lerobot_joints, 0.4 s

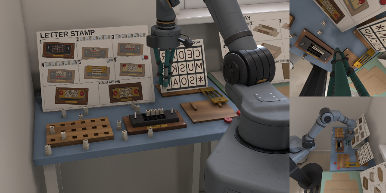R joints 56 -22 33 93 -17 62 -86, 484 -350 113, 2 -1 -100, 58 -82 2, 14. Torso joints 697. Base. Camera -56 813 658, 43 -80 -43, -89 -46 -2
{"j1.pos": 55.6, "j2.pos": -22.1, "j3.pos": 33.1, "j4.pos": 92.6, "j5.pos": -16.6, "j6.pos": 62.4, "j7.pos": -85.8, "grip.pos": 11, "t1.pos": 697.1, "forward.pos": 0.0, "left.pos": 0.0, "turn_left.pos": 0.0}

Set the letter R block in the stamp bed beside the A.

{"j1.pos": 52.4, "j2.pos": -32.4, "j3.pos": 28.6, "j4.pos": 102.2, "j5.pos": -15.0, "j6.pos": 56.5, "j7.pos": -75.1, "grip.pos": 0, "t1.pos": 696.7, "forward.pos": 0.0, "left.pos": 0.0, "turn_left.pos": 0.0}
